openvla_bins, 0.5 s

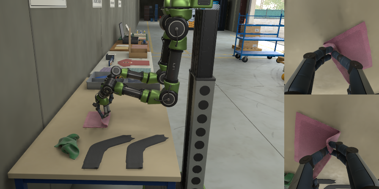R -248 62 1824, -1 98 20, 86 -10 51, 0, tips 0 -8 144, 12 1 145, -12 1 145. L -246 134 1620, 0 90 45, -84 -24 48, 0, tips 0 9 146, 12 -5 147, -12 -7 146. Base. Camera 1556, 2 -95 -32

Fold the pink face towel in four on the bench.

90 137 132 144 140 100 1 128 128 128 128 128 128 128 128 128 92 137 134 111 136 100 0 128 128 128 128 128 128 128 128 128 128 128 128
